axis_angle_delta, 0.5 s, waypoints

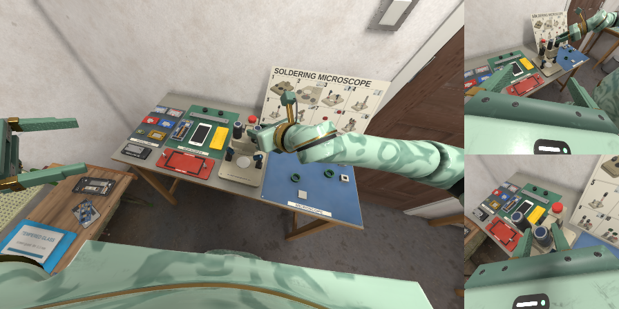R 486 -33 983, 67 46 -58, 57 -82 2, 38. L 301 331 1097, 60 -70 -38, -78 -62 -10, 110. Base. Camera 149 8 1330, 56 6 -82, 11 -99 0

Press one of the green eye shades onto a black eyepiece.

right position: -2.0 -4.2 0.7; rotation: 0.12 0.99 -0.03 0.2; gripper: 4.6
left position: 0.0 0.0 0.0
base: 0.0 0.0 0.0
